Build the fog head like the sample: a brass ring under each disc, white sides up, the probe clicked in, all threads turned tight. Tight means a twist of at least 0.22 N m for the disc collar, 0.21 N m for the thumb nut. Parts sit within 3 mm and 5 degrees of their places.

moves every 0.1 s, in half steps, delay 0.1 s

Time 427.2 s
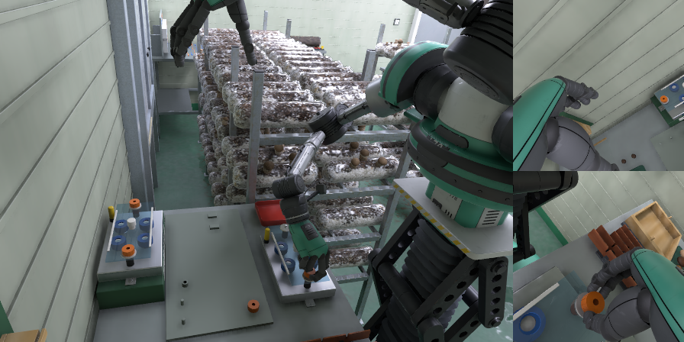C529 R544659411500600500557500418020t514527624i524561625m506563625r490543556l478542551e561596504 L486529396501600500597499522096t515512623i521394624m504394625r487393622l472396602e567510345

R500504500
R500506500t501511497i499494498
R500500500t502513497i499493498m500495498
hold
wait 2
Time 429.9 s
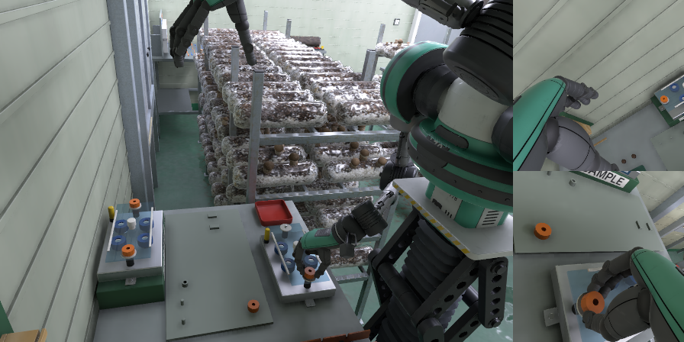C529 R544659412500600500411500545020t516527625i524562625m507563625r490543556l478542551e613621471 L485529396501600500597499522096t515512623i521394624m504394625r487393622l472396602e567510345

R500502502500454500500t500503499i500498499m500499499e482494560
R500502502500410500500t499500500i500501500m500501500
R500500500500386502500t499499500m500502500
R502500500500382502500t499498500i500502500m500503500e431456632
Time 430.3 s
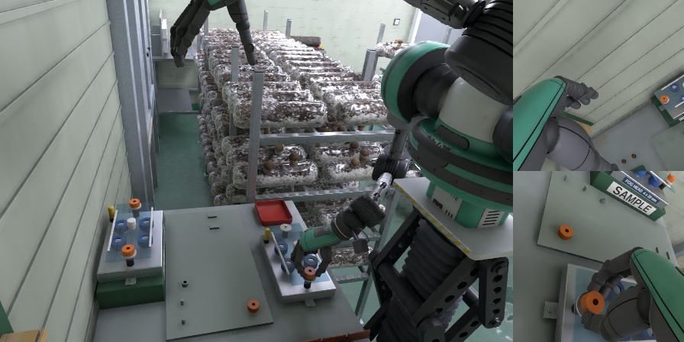C529 R544659412500600501401500486024t516525625i524564625m507564625r490543556l478542551e607618489 L486529396501600500597499522096t515512623i521394624m504394625r487393622l472396602e567510345

R500498500498382502500t499498500i500502500m500503500
R502498498498380500500t500497500i500505500m500504501r500499501l500499501
R504496497498380500500t500498500i499505500m500504501r500499502
R502496498498382500500t500499500r500498506l500499504
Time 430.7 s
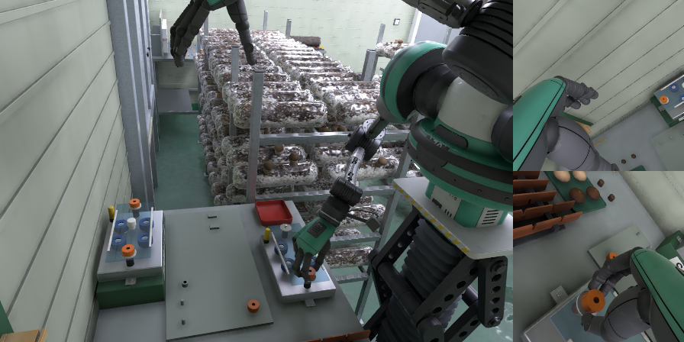C529 R544659412500600502437501423030t515523625i524568625m507568625r490542557l478541551e588606510 L485529396501600500597499522096t515512623i521394624m504394625r487393622l472396602e567510345

R500496500498386500500i500501500r500499504l501497505
R498496500498388500500t500501500r500498506l501499506
R498496500498386500500r500499505
R498496500496384498500l500501503
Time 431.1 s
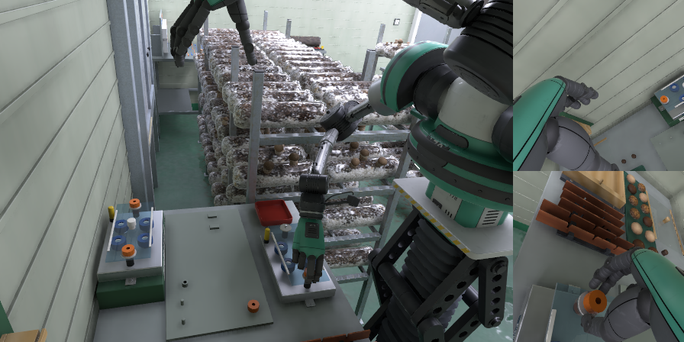C529 R544659412499600502512502401031t515523625i524570625m507570626r490540564l478539558e568595511 L485529396501600500597499522096t515512623i521394624m504394625r487393622l472396602e567510345

R500494498496382498500r500500502l500500502
R500494496498380500500r500500501
R500496496498380500500
R500496498498382500500
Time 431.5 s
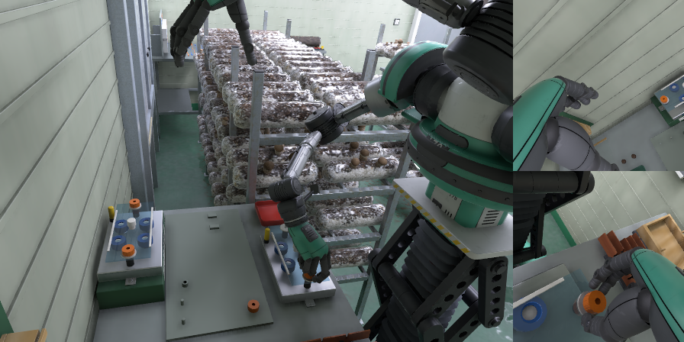C529 R544659412499600500587501451031t515524625i524570625m507570626r490540566l478539559e555595497 L485529396501600500597499522096t515512623i521394624m504394625r487393622l472396602e567510345

R502496500500382500500
R502498500500388500500
R500498498500424498500
hold
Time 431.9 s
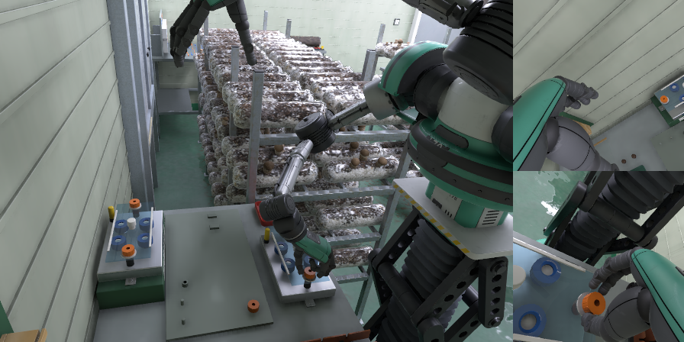C529 R544659412500600500599500513031t515524625i524570625m507570626r490540566l478539559e547594481 L485529396501600500597499522096t515512623i521394624m504394625r487393622l472396602e567510345

R500498500502492500500
hold
hold
R500498500498502500500t500503500i500497500m500497500
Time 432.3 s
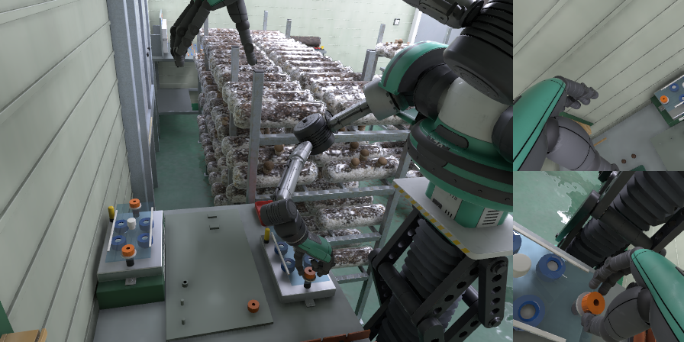C529 R544659412500600500599500515031t515524625i524570625m507570626r490540566l478539559e547594480 L486529396501600500597499522096t515512623i521394624m504394625r487393622l472396602e567510345

R500498498t500506500i500495500m500494500
R500500498500502500500t500506500i500495500
R500500498500504500500t500501500i500494500m500494500
R502500500t500503499i500499500m500499499
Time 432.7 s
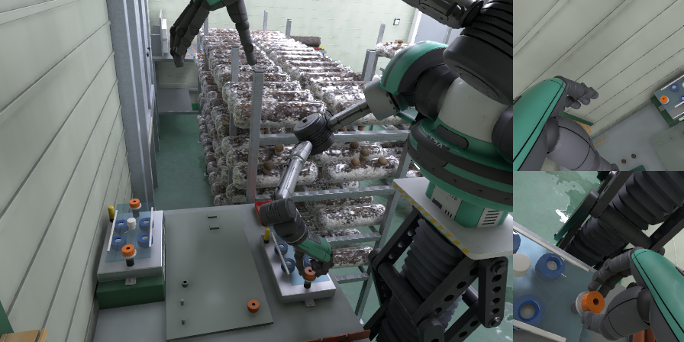C529 R544658412500600500599500513023t516527625i524564626m507564626r490540566l478539559e547594480 L485529396501600500597499522096t515512623i521394624m504394625r487393622l472396602e567510345

R502500500500510500500t500508498i499498499m499497498r500500499l501500499
R500500500500548500500t501515496i499496498m499495497r500500497l501500497
R502500500500588500500t501517495i499494498m499493497
R502500500500610498500m500494498r500500497
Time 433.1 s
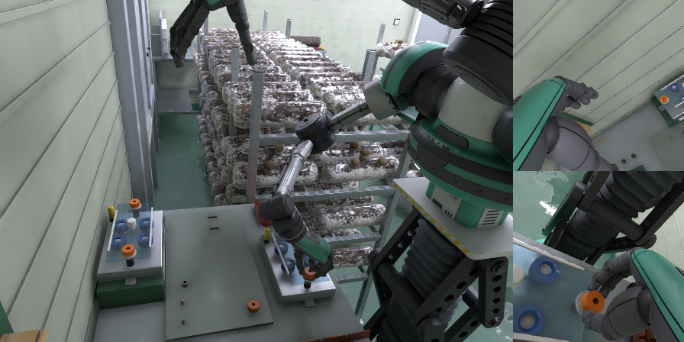C529 R543659412499600500596501471020t515528624i524563625m506563625r490540563l479539557e550595487 L485529396501600500597499522096t515512623i521394624m504394625r487393622l472396602e567510345

R502498500500616498500r500500497l501500498
R502498500500616500500t502515496l501501498
R502500500498616500500r500500497l500501498
R502500500498614500500r500500497l500500498
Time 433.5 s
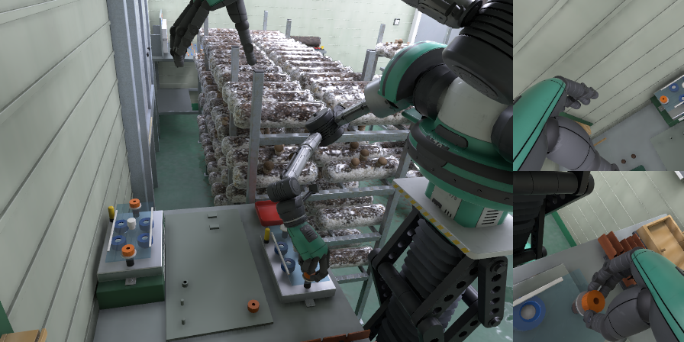C529 R543659412500600501543501410020t514529624i524563625m506564625r490540560l479540554e562595505 L486529396501600500597499522096t515512623i521394624m504394625r487393622l472396602e567510345

R502500500500612500500
R500500498500610500500r500501498l500501498
R502500498498608500500
R502500498498608500500
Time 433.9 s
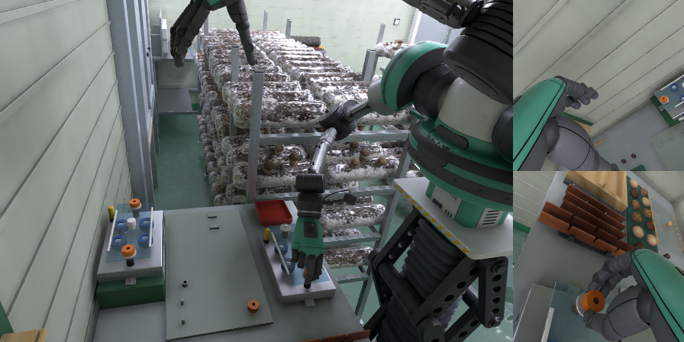C529 R544659412501600500468501405020t514529624i524564625m506564625r490541558l479541552e574597514 L485529396501600500597499522096t515512623i521394624m504394625r487393622l472396602e567510345

R500500498500612500500r499501499l500501499
R498498500500616500500
R498498500500618502500
R498500500502618502500t503514496r500501499l500500499
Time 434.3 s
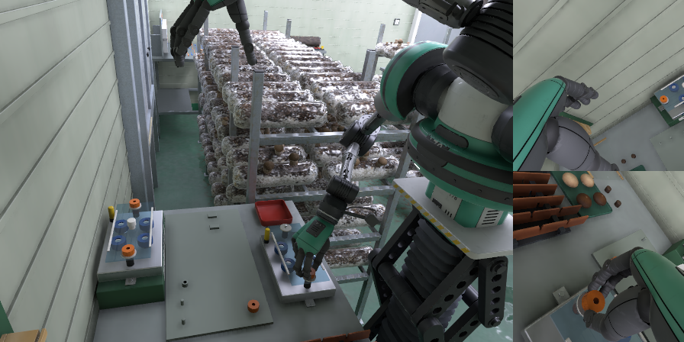C529 R544659412501600499409500459020t515529624i524563625m506564625r490542557l478542552e594610505 L486529396501600500597499522096t515512623i521394624m504394625r487393622l472396602e567510345

R498500502502618500500e581560381
R498500502502618500500
R498500502502618500500e547534363
R500498502502586498500
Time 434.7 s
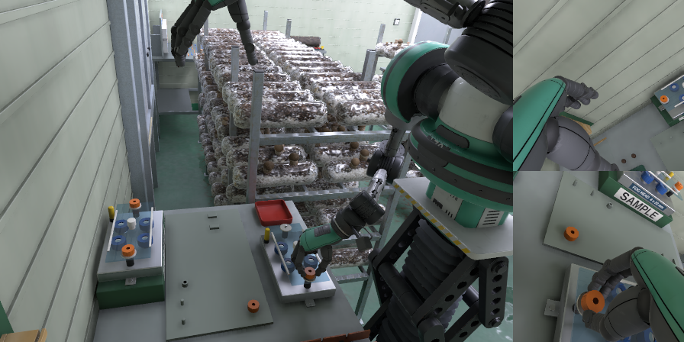C529 R544659412500600499407501538020t516528624i524563625m506563625r490542556l478542551e609621480 L486529396501600500597499522096t515512623i521394624m504394625r487393622l472396602e567510345

R500498502502540500500
R498500502502510500500r500501499
Rt501511497i499496499m500496499
R498498502502498500500
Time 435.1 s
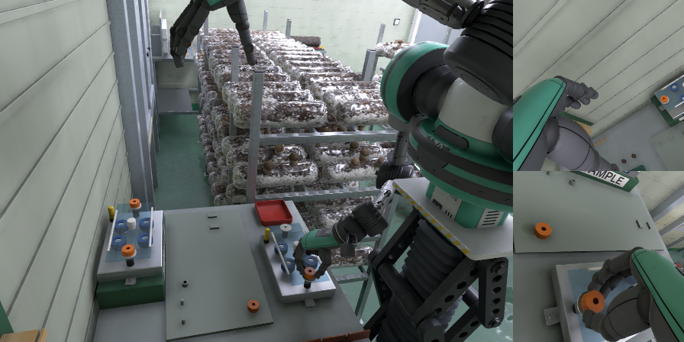C529 R544659412500600499411500546020t516528624i524563625m506563625r490543556l478542551e610621473 L486529396501600500597499522096t515512623i521394624m504394625r487393622l472396602e567510345

R498500502502466500500t501505499i500498500m500498500
R498500502502422500500t500501500i500501500m500500499r500499500
R498500502500392500500t500499500m500502500e454470627
R500498500498382500500t499499500i500502500m500503500
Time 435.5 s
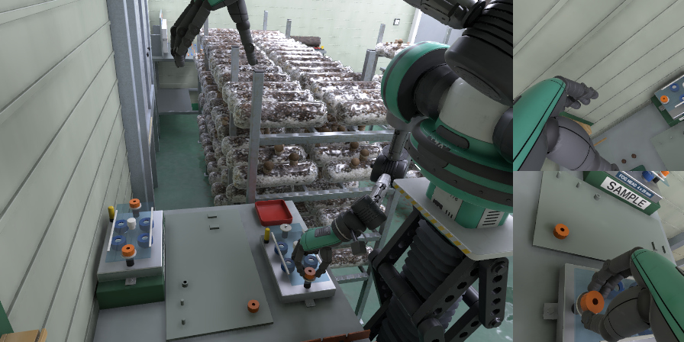C529 R544659412500600501400500492023t516526625i524565625m506564625r490542556l478542551e605619488 L486529396501600500597499522096t515512623i521394624m504394625r487393622l472396602e567510345

R500498498498382502500t499498500i500502500m500503501
R502498498498382502500t499497500i500503500m500504500
R502498498500380500500i500503500
R502498498500380500500m500503500r500500503l500499502
